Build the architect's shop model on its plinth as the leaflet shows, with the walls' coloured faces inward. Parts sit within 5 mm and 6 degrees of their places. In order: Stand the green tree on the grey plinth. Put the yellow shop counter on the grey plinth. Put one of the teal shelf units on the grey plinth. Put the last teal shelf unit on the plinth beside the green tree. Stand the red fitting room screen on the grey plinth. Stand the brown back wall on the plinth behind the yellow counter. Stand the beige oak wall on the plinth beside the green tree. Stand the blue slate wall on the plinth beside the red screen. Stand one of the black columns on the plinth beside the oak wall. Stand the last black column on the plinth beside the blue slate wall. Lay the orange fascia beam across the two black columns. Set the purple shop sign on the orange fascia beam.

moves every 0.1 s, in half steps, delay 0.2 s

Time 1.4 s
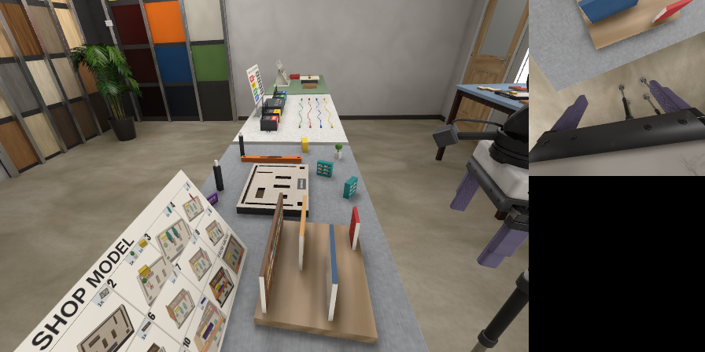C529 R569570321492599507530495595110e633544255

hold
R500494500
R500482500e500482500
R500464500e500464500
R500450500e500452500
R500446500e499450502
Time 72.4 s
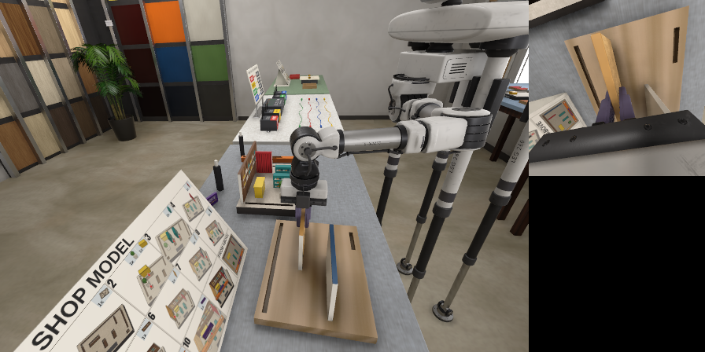C529 R513612377500600499598500480010e605552384

R498438506500490500500
R495432514500480500500
R489442526500470500500
R485460536502464501500
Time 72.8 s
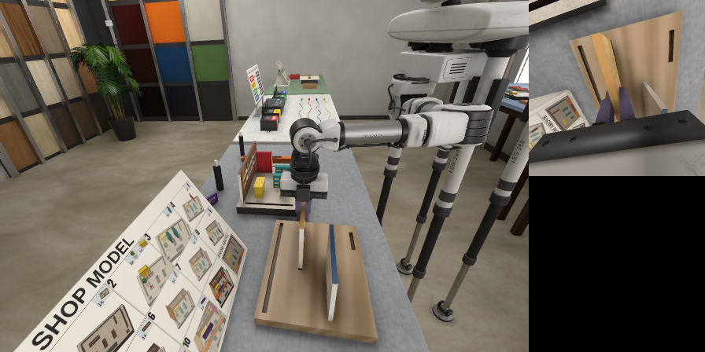C529 R513606377500600500599500483010e604549384

R484476545503462499500
R484484545503462499500
R482490544500462500500
R483496542500462500500
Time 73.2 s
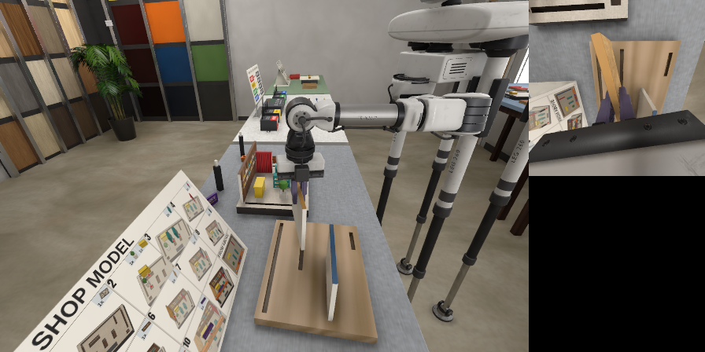C529 R511597384499600500600501506010e602544386

R484498540502462501500
R484498540502462501500
R484498537502462501500
R484498537502462501500
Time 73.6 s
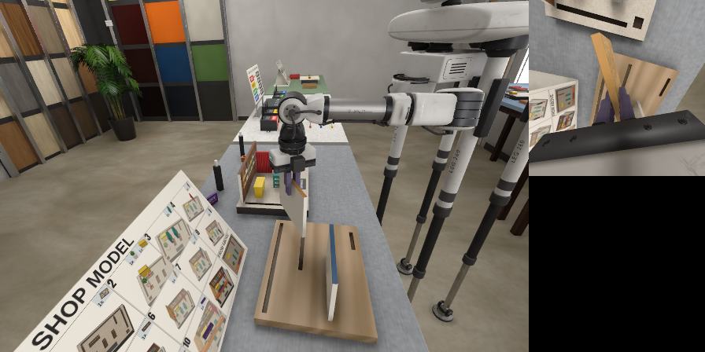C529 R507596393499600501595501533010e599541387

R484500537502462501500
R484498540500462500500
R484498540500462500500
R484498537502462501500
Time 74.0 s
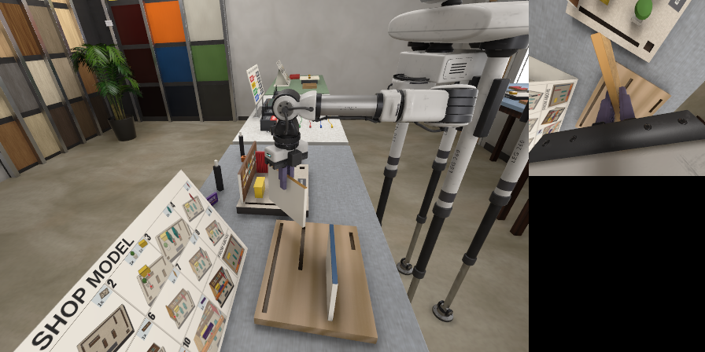C529 R504596400498600502582501557010e596540388

R484500537502460501500
R485500539502460501500
R483500542502462501500
R482500544502462501500
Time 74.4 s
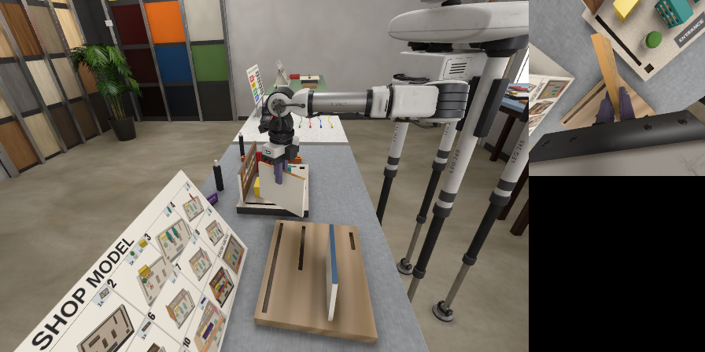C529 R500596408497600502564501577010e592538390

R482502544500462500500
R481506545499462502500
R478514546499462502500
R478524543502466501500
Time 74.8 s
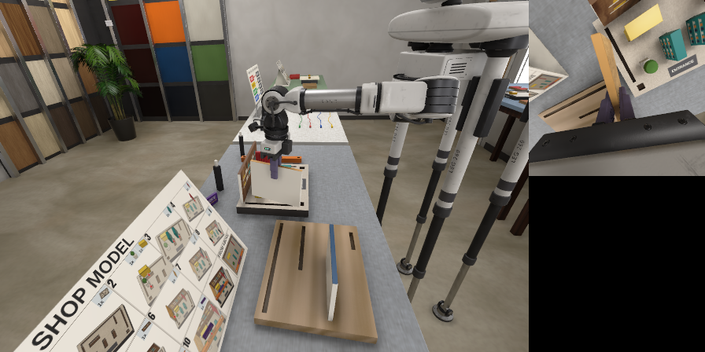C529 R497596417496600502541500591010e587536393

R484530530502474501500
R493532514500484500500
R498522503
R499510502
